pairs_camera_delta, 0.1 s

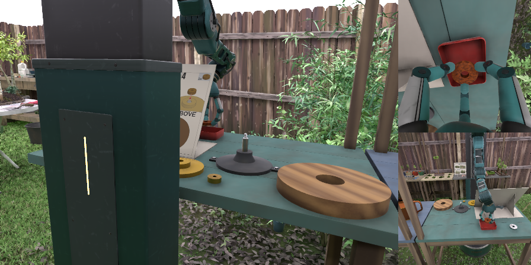R 26 -44 1013, -3 98 22, 89 -7 45, 46, tips 0 -30 152, 27 16 152, -28 16 152. Base. Camera 239, 3 -98 -22

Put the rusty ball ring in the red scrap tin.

position x=-1 y=+22 z=+4 rotation rx=+0.1 ry=-1.2 rz=-0.3 grip=-14 thumb thumb_x=+0 thumb_y=+18 thumb_z=-7 index index_x=-21 index_y=-12 index_z=-10 middle middle_x=+22 middle_y=-15 middle_z=-11
